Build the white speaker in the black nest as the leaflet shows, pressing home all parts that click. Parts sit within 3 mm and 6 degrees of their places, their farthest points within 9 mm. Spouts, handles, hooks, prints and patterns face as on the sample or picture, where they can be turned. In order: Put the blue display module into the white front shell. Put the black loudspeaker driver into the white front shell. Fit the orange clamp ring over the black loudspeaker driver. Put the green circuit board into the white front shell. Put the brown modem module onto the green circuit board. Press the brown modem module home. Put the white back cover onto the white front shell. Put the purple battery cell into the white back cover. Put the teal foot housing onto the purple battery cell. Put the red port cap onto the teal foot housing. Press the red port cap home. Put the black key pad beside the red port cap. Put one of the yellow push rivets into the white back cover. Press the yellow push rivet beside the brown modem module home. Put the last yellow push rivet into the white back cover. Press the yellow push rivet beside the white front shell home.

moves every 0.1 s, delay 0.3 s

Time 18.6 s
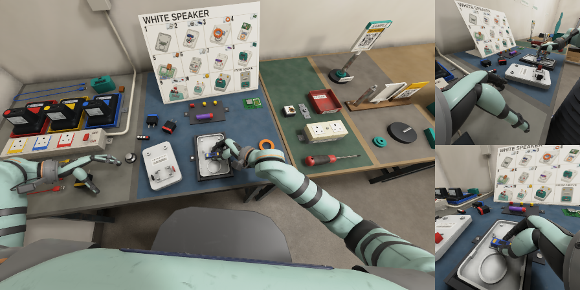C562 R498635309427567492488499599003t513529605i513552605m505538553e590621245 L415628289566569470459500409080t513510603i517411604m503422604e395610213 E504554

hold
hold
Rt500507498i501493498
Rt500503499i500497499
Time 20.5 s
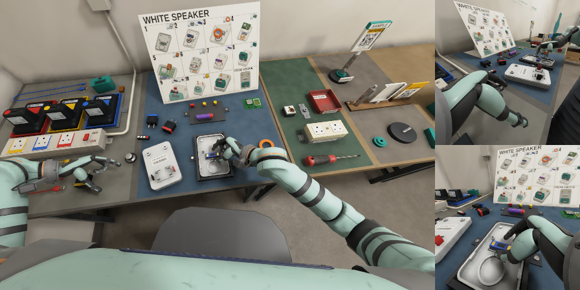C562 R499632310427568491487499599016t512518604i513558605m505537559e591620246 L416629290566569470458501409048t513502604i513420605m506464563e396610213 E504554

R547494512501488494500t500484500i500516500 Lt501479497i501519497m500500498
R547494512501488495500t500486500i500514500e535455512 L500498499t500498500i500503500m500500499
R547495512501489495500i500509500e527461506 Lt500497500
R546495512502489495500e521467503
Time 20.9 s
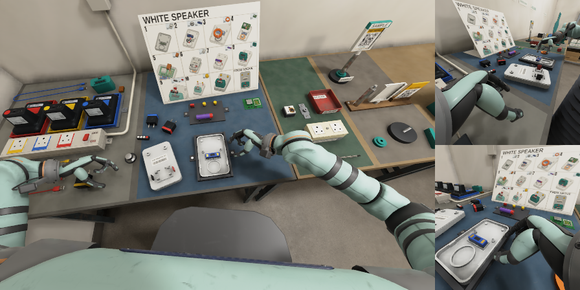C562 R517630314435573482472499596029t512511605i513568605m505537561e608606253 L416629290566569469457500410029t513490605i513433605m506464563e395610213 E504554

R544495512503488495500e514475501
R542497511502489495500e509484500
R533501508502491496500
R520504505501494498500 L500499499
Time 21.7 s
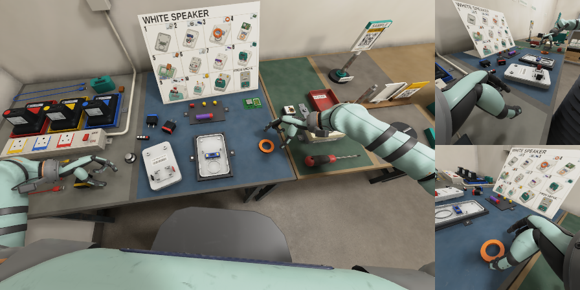C562 R550629323451581469446500584046t512499605i513580605m505537562e624584256 L416629289565569469457500410022t513485604i513436605m506464562e395610213 E504554

hold
L500498505
L501497513
L501496522
L501496531e495504532
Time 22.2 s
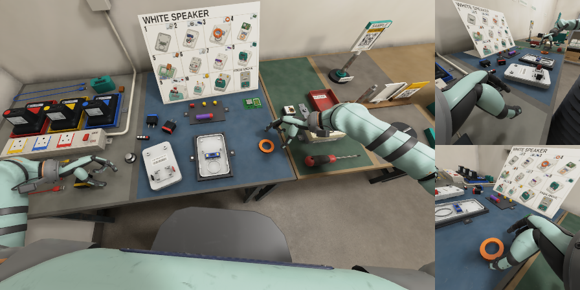C562 R551630323452582469445500584046t512499605i513580605m505537562e624584256 L416629290565569469457500410022t513485604i513436605m506464562e395610213 E504554

L501496536500501500500e496504537
L502497536e497502537
L501500527e500502528
L501503517
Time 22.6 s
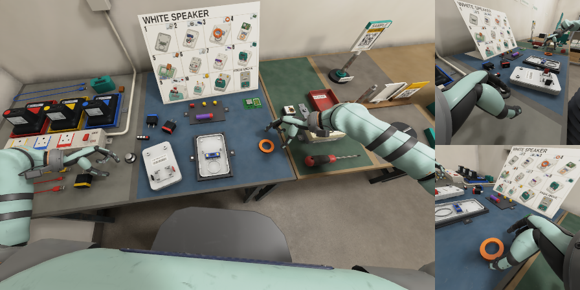C562 R551630323452582469445500584046t512499605i513580605m505537562e624584256 L416628299565569469457500410022t513485604i513436605m506464562e393611223 E504554

L501502508
hold
hold
L507506496
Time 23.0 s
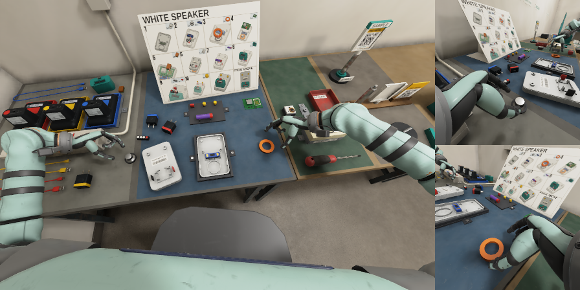C562 R551630322452582469445500584046t512499605i513580605m505537562e624584256 L416628311565569468456500410022t513485604i513436605m506464562e392611235 E504554

L513513494501500501500
L514514493
L512511493
L507506496
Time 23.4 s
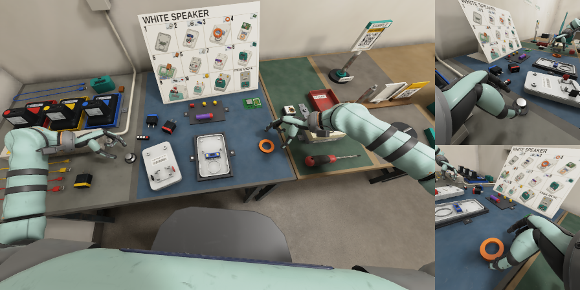C562 R551630322452582469445500584046t512499605i513580605m505537562e624584256 L418630312565569468456500410022t513485604i513436605m506464562e394612235 E504554

L502501498
hold
Lt500498500i500502500
Lt500492500i500508500
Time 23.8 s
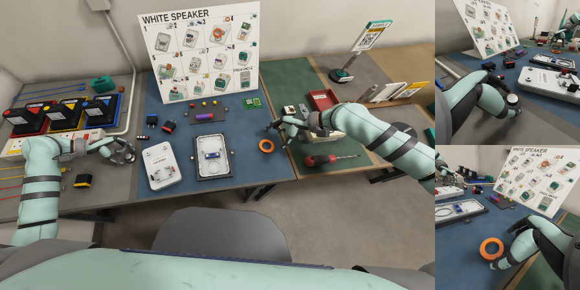C562 R551630322452582469445500584046t512499605i513580605m505537562e624584256 L422635310565570469456500410022t513485604i513436605m506464562e398615233 E504554

Lt500489500i500512500
Lt500489500i500511500
Lt500496499i500504499
Lt500493498i501506498m500500498
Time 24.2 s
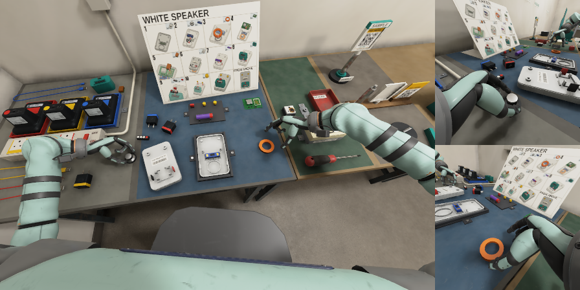C562 R551630322452582469445500584046t512499605i513580605m505537562e624584256 L423635309565570469456500410015t513481605i513441605m506464562e398615232 E504554

L500497499i501507498m500500497
L501491499t500492498i501508498
L501485499m500500497
L500482499t501492498m500500497e495496502
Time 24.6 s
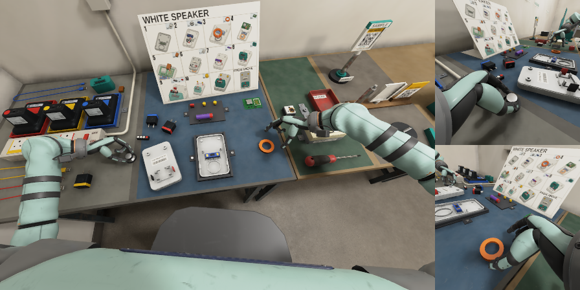C562 R551630322452582469445500584046t512499605i513580605m505537562e624584256 L423635309565570469456500410008t513476604i513445605m506464561e398615232 E504554

L500483499
L500489499m500500497
hold
hold
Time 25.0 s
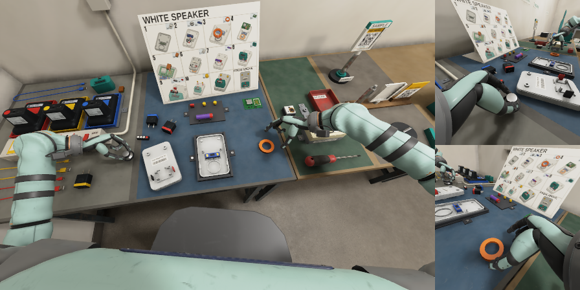C562 R551630322452582469445500584046t512499605i513580605m505537562e624584256 L423630309565570469456500410008t513476604i513446605m506464557e396614232 E504554

Lm500499498
L502497499
L509493498
L519489497500501500500
L534487495500503500500
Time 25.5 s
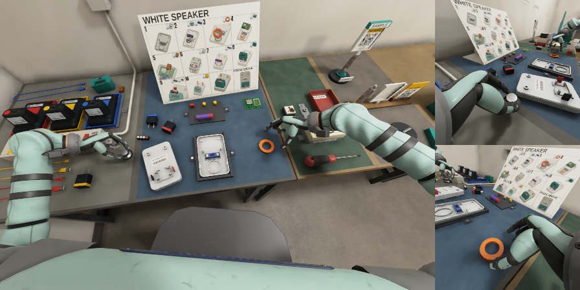C562 R551630322452582469445500584046t512499605i513580605m505537562e624584256 L423628309565570469456500410008t513476604i513446605m506463554e395613233 E504554

L546486494500504499500e510508504
L551486493500504499500e514510507
L553487493500504500500e515510509
L554490493500505500500e518511511
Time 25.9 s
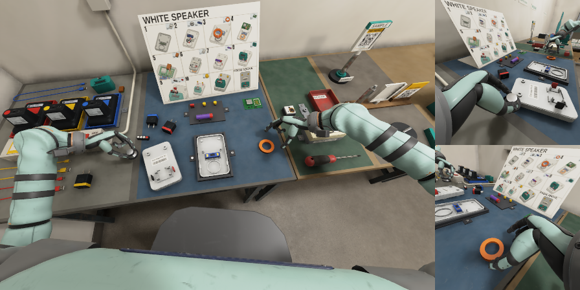C562 R551630322452582469445500584046t512499605i513580605m505537562e624584256 L431625308564570467454500411009t513476604i513446605m506463553e396614232 E504554

L555494493500505499500e521512513
L555498493500504499500e524513512
L555501493500504499500e528514512
L554504493500504499500e533513511
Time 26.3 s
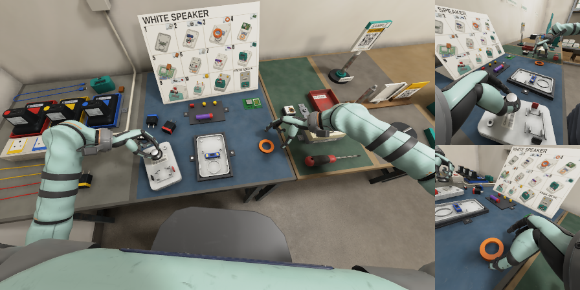C562 R551630323452582469445500584046t512499605i513580605m505537562e624584256 L454620305561570463449500414009t513476604i513446605m506463553e402618236 E504554

L553507493500504500500e535512509
L550511493501504500500e536511505
L543515494501503500500e533509501
L527518496500502500500e517504498
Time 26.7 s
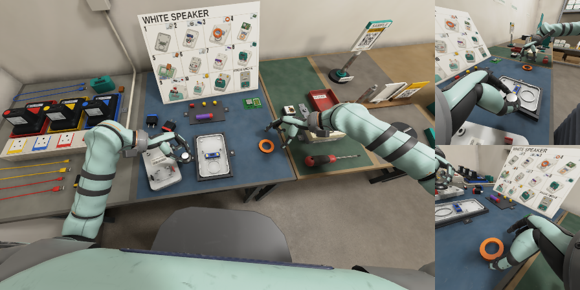C562 R551630322452582469445500584046t512499605i513580605m505537562e623584256 L478621302560569459443500418009t513476604i513446605m506463553e414624240 E504554

L511518498e501500497
L502511499e496499498
L499503499
hold
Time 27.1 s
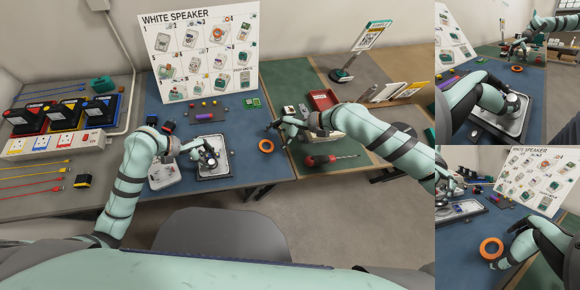C562 R551630322452582469445500584046t512499605i513580605m505537562e623584256 L496627300557569456439500421009t513476604i513446605m506463553e426627241 E504554

hold
hold
L499501500
L499504500501500499500
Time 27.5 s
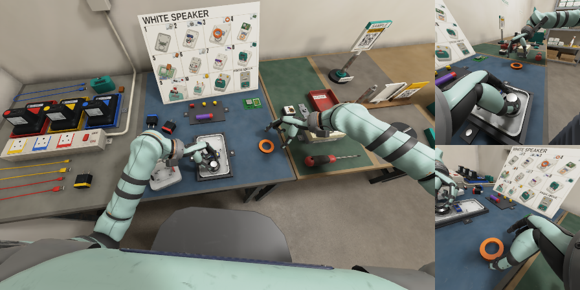C562 R551630322452582469445500584046t512499605i513580605m505537562e623584256 L497631300557569456439500421009t513476604i513446605m506463553e425627240 E504554

L499504499
L499504499
L499503499
hold
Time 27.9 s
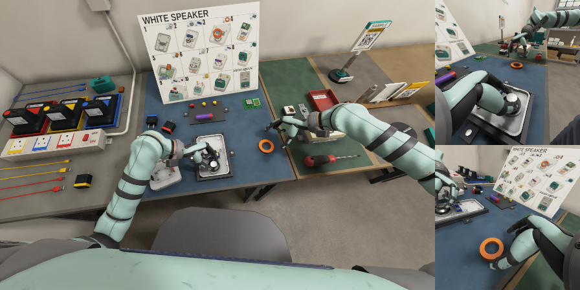C562 R551630322452582469445500584046t512499605i513580605m505537562e623584256 L497632300558569456439501421009t513476604i513446605m506463553e425627240 E504554

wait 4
L499499499
hold
hold
R494506496501501500500 Lt500496499i500504499
R489514493 Lt499500500i500501500
R488516492500501500500 Lt500501500i500499500
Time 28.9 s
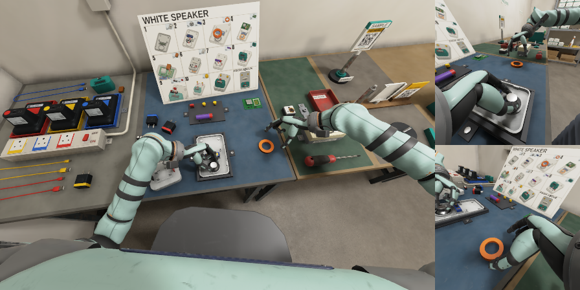C562 R551630322452582469445500584046t512499605i513580605m505537562e623584256 L496634300558569457439501421008t513475604i513446605m506463553e425627239 E504554

R490514493 Lt500502500i500498500
R494507496 Lt500502500i500498500
R497501498 Lt500503500i500497500
L499499499t500504500i500496500m500501503
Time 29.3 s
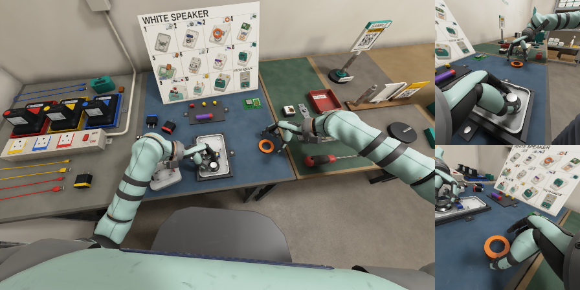C562 R547635321452582470446500584046t512499605i513580605m505537562e622588255 L496634300558569457439501421010t513476604i513444606m506463553e425627239 E504554

Lt500504500m500501506
Lm500501506
Lm499500505
Lm499499504
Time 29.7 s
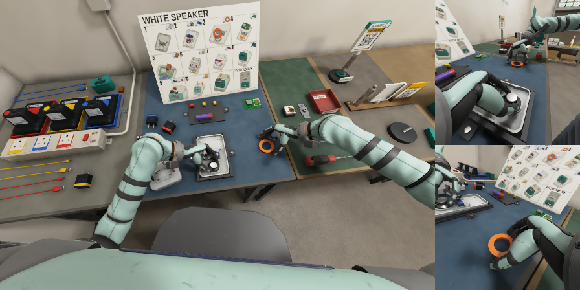C562 R546638320451582470447500585046t512499605i513580605m505537562e621589255 L496634300558569457439501421015t513479604i513441605m506463554e425627239 E504554

hold
hold
Lm500500501
R499498499
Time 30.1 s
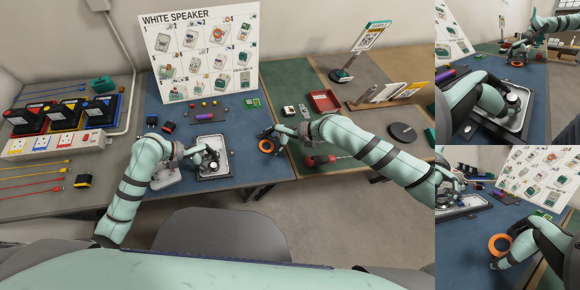C562 R546637320451582470447500585046t512499605i513580605m505537562e621589255 L496634300558569457439501421018t513482604i513439605m505464561e425627239 E504554

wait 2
R499499499t500502500i500498500 L497492501500499500500
Rt500508500i500492500 L492485505500497500500
Rt500512500i500489500 L480484514500492501500e491498506
Rt500511500i500489500 L468486524501487501500e489497504
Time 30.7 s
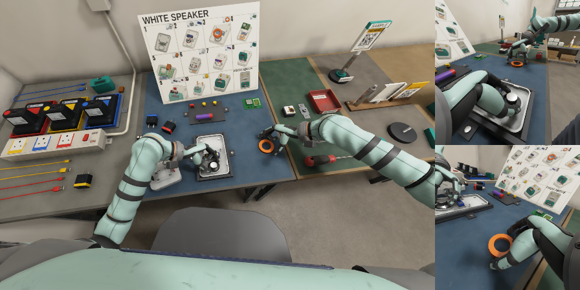C562 R546637320451582470447500585046t512499605i513579605m505537562e621589255 L496633300558569457439501421018t513482604i513439605m505463562e425627239 E504554

Rt500503500i500497500 L460487529501484500500e487496504
Rt501506500i501494500m500499498 L458488531500483500500e487496504
Rt501508499i501492499m500500497 L457488531500483501500e488495506
Rt501509499i501491499 L457488531500483501500e489495507
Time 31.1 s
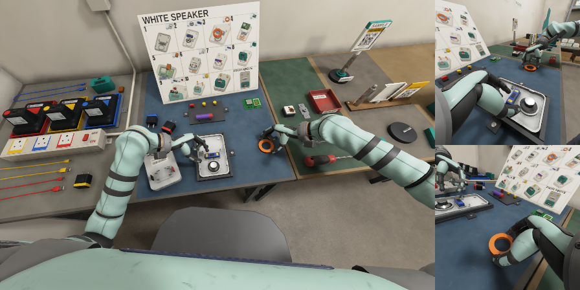C562 R546637320451582470447500585031t512509605i513569606m505537562e621589255 L486627308563570466451501413018t513482604i513439605m505463562e421626241 E504554

Rt500510499i500490499m500500497 L457489531500482501500e490496508
Rt500511499 L457489532501481501500e492496509
Rm500500497 L457490532501480503500e494496511
L458492532500479504500e497497512
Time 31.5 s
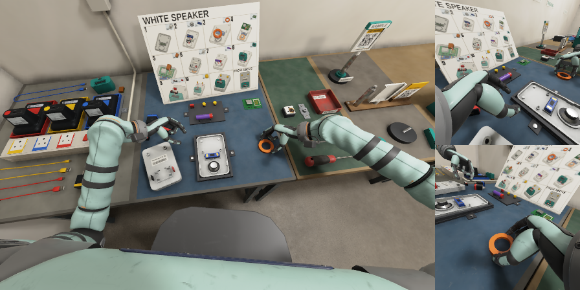C562 R546638320451582470447500585030t513510604i513568605m506537559e621589255 L468622323569570483475500403018t513482604i513439605m505463562e415624243 E504554

L458494532500477506500e499498514
R500497499t501510499m500500498 L458496532499475508500e502498515
R500491499 L459497532498474509500
R500484499 L459498532497473509500
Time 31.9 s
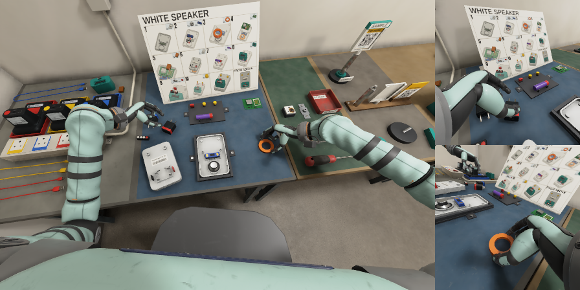C562 R546637320452582470447500585030t512510604i512568605m506537556e621589255 L449619338568573504505500400018t513482604i513439605m505463562e412622248 E504554

R500482499m500501498 L459499533497472509500
R500483499 L459500533496471508500
R500489499 L462502532496469507500
L465503531496468505500
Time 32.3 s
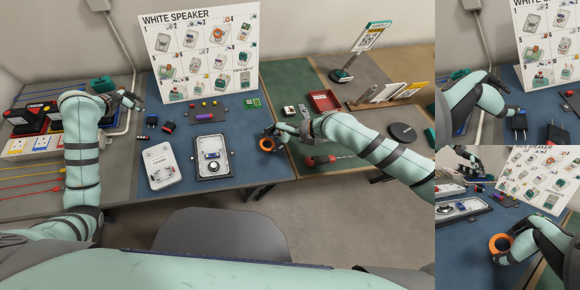C562 R546633319452582470447500585030t513510604i512568605m506537554e622587255 L430618354553581525543499410018t513482604i513439605m505463562e413621256 E504554

L469505528497468503500
L472506527498467503500
L474507526499467502500
L474508526499468502500
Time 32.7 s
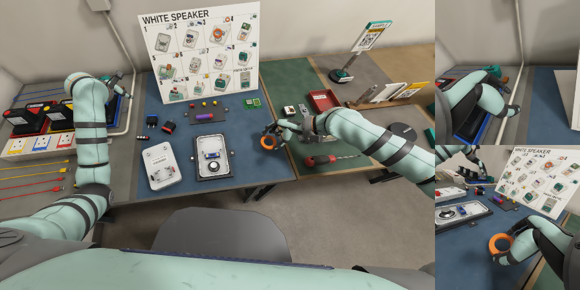C562 R546630319452582470447500585030t513510604i512568605m506538553e624585255 L413620368532587539578499438018t513482604i513439605m505463562e418617269 E504554

L475508526498469501500
L477509524498470501500
L483509518499477501500
L489509511500486501500
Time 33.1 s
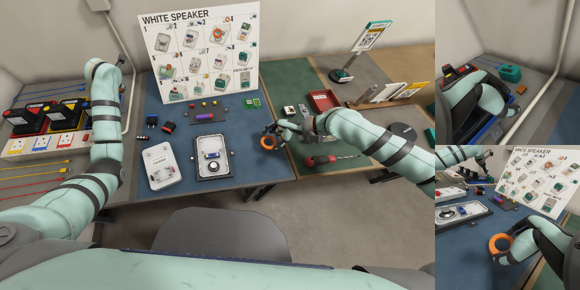C562 R546630319452582470447500585030t513510604i512568605m506538553e623585255 L401624381510588546598499482018t513482604i513439605m505463562e426611283 E504554

L495505504500493501500
hold
hold
hold
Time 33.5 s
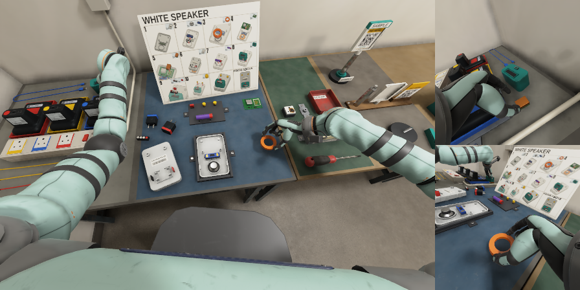C562 R546630319452582470447500585030t513510604i512568605m506538553e624585255 L394628388496589546599499511018t513482604i513439605m505463562e429599296 E504554

hold
hold
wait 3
R490497496500497500500
R478496491500492500500
